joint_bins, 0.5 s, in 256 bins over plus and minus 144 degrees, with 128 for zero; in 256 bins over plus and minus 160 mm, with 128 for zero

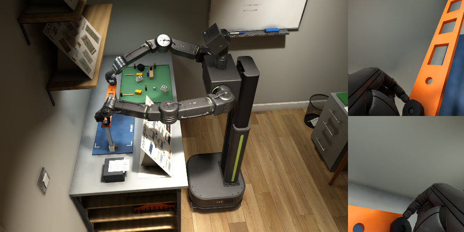R joints 109 17 -124 56 85 -64 75, 715 -200 256, 0 0 -100, 84 -55 0, 20, tips 10 17 104, 12 62 105, 5 36 55, -8 34 50, -18 34 45. L joints 96 21 -95 40 108 -57 -21, 725 159 256, -1 1 -100, -80 60 1, 22, tips 13 -15 104, 12 -63 105, 5 -36 56, -8 -34 51, -18 -34 46. Torso joints 759. Base. Camera 412 1325 1386, -5 -72 -69, -100 8 -2

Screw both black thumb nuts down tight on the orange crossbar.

119 136 146 121 148 136 59 71 130 127 128 128 128 128 128 128 133 128 128 131 128 128 131 135 120 111 133 109 119 195 74 128 128 128 128 128 128 128 128 130 128 128 130 128 129 131 128 128 128 128
